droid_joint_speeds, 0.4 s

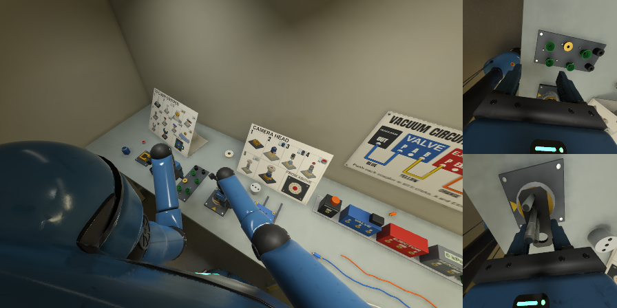R joints -51 41 36 0 -77 146, 439 228 65, 0 1 -100, 100 -10 0, 44. L joints 40 7 105 0 -112 -135, 378 466 152, 0 0 -100, 100 -9 0, 71. Torso joints 830. Base. Camera 99 34 901, 57 28 -77, 44 -90 0

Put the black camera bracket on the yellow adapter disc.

[0.00, 0.00, 0.01, 0.00, 0.00, 0.00, 0.43, 0.00, 0.00, 0.00, 0.00, 0.00, 0.00, 0.24, 0.000, 0.000, 0.000, 0.000]
